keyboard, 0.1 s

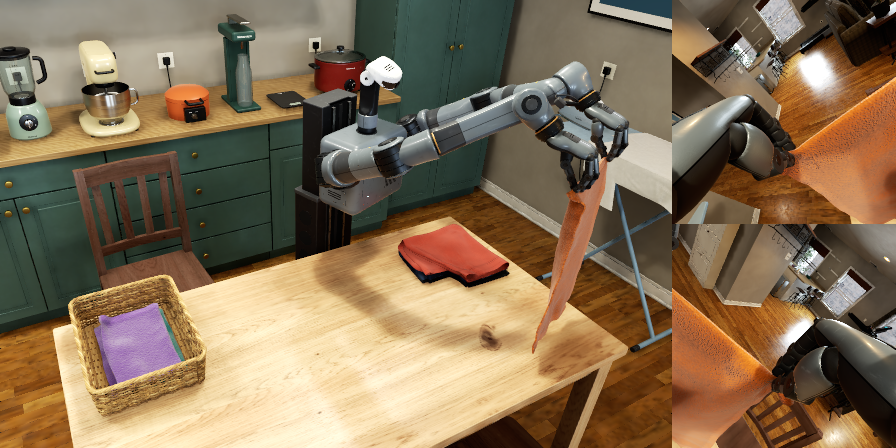R 588 588 1163, 20 97 -11, 84 -23 -50, 1, tips 17 36 124, 24 53 125, 6 56 126, -13 47 121. L 731 591 1336, 17 97 -15, -74 23 64, 0, tips 16 -39 123, 24 -53 125, 6 -52 125, -13 -47 121. Base. Camera 1915, 2 53 85, 100 -3 0

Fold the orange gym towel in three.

R> r1 x1 L> a1 r1 s1 B -23 0 -2.0
